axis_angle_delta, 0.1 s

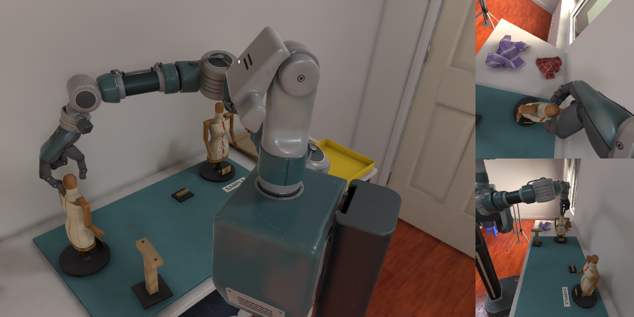R 593 -52 287, -13 -16 -98, 64 74 -21, 40, tips 15 19 124, 23 74 125, 6 75 125, -10 40 66, -21 39 59. Base. Camera -102 528 891, 34 -77 -54, -90 -43 5

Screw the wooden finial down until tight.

position: 0.1 -0.1 -0.1; rotation: 0.00 0.00 1.00 26.5; gripper: 4.0; thumb: 0.0 0.0 0.0; index: 0.0 0.0 0.0; middle: 0.0 0.0 0.0; ring: 0.0 0.0 0.0; little: 0.0 0.0 0.0
base: 0.0 0.0 0.0
